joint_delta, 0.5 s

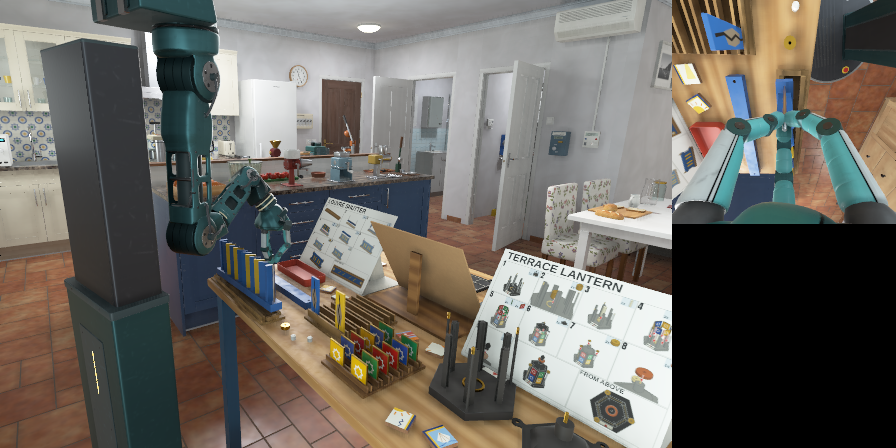R joints -23 -11 129 -36 -97 -125, 333 35 190, 0 0 -100, -73 69 0, 0, tips 0 -8 152, 8 4 152, -6 3 152. Torso joints 837. Base. Camera -419 -825 589, 75 62 -25, 64 -77 2

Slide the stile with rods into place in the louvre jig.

R472483518485469536520t500521487i475485481m525485480 B500500500
